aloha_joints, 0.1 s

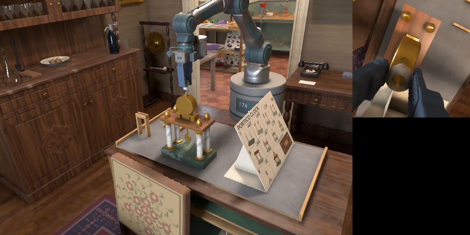R joints 8 37 65 0 77 -105, 679 -85 392, 0 1 -100, -99 -12 0, 32. Torso joints 299. Base. Camera 1615 543 796, -71 -54 -45, -58 82 -6
[0.134, 0.646, 1.141, 0.007, 1.353, -1.827, 0.36, 0.299, 0.000, 0.000, 0.000]

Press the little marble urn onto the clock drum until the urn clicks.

[0.134, 0.650, 1.148, 0.007, 1.342, -1.827, 0.25, 0.299, 0.000, 0.000, 0.000]
